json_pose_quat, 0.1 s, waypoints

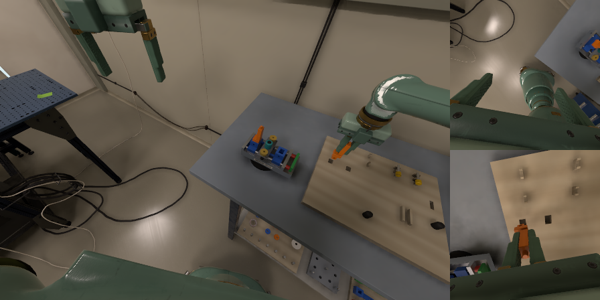R 570 -310 90, 0 0 -100, -32 -95 0, 13. L 444 259 358, 0 0 -100, 0 -100 0, 110. Base. Camera 162 14 514, 61 12 -78, 19 -98 0
{"right": {"position": [0.570, -0.310, 0.090], "rotation": [0.001, -0.987, 0.163, 0.000], "gripper": 0.013}, "left": {"position": [0.444, 0.259, 0.358], "rotation": [0.000, -1.000, 0.000, -0.001], "gripper": 0.110}, "base": [0.000, 0.000, 0.000]}

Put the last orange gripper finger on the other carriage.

{"right": {"position": [0.568, -0.295, 0.105], "rotation": [0.000, -1.000, 0.023, 0.003], "gripper": 0.000}, "left": {"position": [0.443, 0.259, 0.358]}, "base": [0.000, 0.000, 0.001]}
